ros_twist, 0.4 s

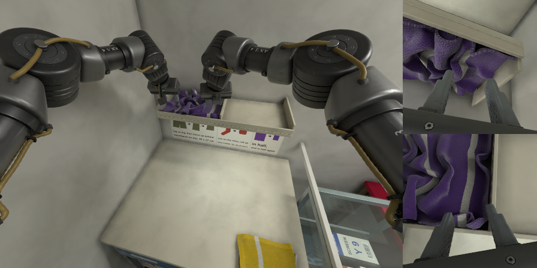R 761 -54 624, 59 -2 -81, 3 -100 4, 44. L 799 131 621, 54 -11 -83, 14 99 -5, 44. Base. Head 0 40. Camera 135 0 978, 76 0 -65, 0 -100 0

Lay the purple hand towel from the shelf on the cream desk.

right_twist: {linear: {x: 0.065, y: 0.034, z: 0.010}, angular: {x: 0.09, y: -0.09, z: -0.16}}
right_gripper: {position: 0.044}
left_twist: {linear: {x: 0.062, y: 0.029, z: 0.010}, angular: {x: 0.07, y: -0.07, z: -0.17}}
left_gripper: {position: 0.044}
cmd_vel: {linear: {x: 0.000, y: 0.000}, angular: {z: 0.000}}
head: {pan: 0.00, tilt: 0.00}
